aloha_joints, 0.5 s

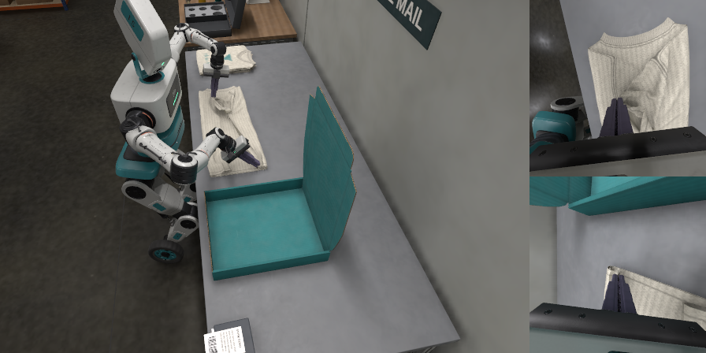R joints 97 44 -114 127 -141 61 -4, 502 -121 28, 63 18 -76, -73 -19 -65, 3. L joints 127 89 -120 136 106 -100 153, 242 332 78, -19 -6 -98, 95 24 -20, 2. Torso joints 276. Base. Camera 588 -1228 1181, -3 67 -75, 100 5 1
[2.220, 1.561, -2.092, 2.378, 1.847, -1.742, 2.665, 0.01, 1.699, 0.773, -1.998, 2.215, -2.462, 1.068, -0.062, 0.02, 0.276, 0.000, 0.000, 0.000]

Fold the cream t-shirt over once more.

[2.266, 1.436, -2.000, 2.216, 1.879, -1.775, 2.614, 0.00, 1.788, 0.730, -1.989, 2.136, -2.248, 1.043, -0.168, 0.00, 0.276, 0.000, 0.000, 0.000]
